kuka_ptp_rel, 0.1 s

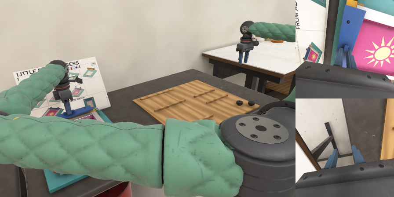R joints 95 66 -92 81 91 -93 11, 822 -630 887, 0 0 -100, -7 100 0, 44. L joints 91 55 -92 82 90 -88 122, 883 470 833, 0 0 -100, -100 -9 0, 12. Torso joints 506. Base. Camera -90 522 1322, 80 -40 -45, -46 -88 -5

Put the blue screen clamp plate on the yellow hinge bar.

L: PTP_REL {A1 -0.40, A2 0.01, A3 0.00, A4 0.03, A5 -0.18, A6 0.35, A7 0.03}
L: GRIP(0.0)
